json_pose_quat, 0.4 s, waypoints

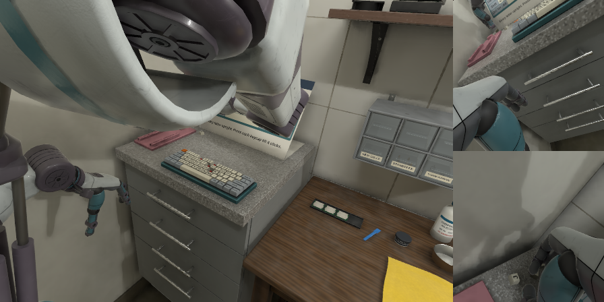R 839 183 903, 13 3 -99, 96 23 14, 9, tips 24 37 133, 26 80 135, 9 54 93. L 293 200 782, 2 2 -100, -100 1 -2, 119, tips 22 14 152, 30 -130 154, 6 -130 154. Base. Camera -162 -305 1332, 84 28 -47, 35 -93 7
{"right": {"position": [0.839, 0.183, 0.903], "rotation": [0.044, 0.619, 0.783, 0.052], "gripper": 0.009, "thumb": [0.024, 0.037, 0.133], "index": [0.026, 0.080, 0.135], "middle": [0.009, 0.054, 0.093]}, "left": {"position": [0.293, 0.200, 0.782], "rotation": [0.013, -0.702, 0.712, 0.001], "gripper": 0.119, "thumb": [0.022, 0.014, 0.152], "index": [0.030, -0.130, 0.154], "middle": [0.006, -0.130, 0.154]}, "base": [0.000, 0.000, 0.000]}

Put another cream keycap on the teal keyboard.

{"right": {"position": [0.827, 0.138, 0.904], "rotation": [0.041, 0.619, 0.782, 0.059], "thumb": [0.024, 0.037, 0.134], "index": [0.026, 0.079, 0.135], "middle": [0.009, 0.054, 0.092]}, "left": {"position": [0.292, 0.200, 0.782], "thumb": [0.021, 0.014, 0.152]}}
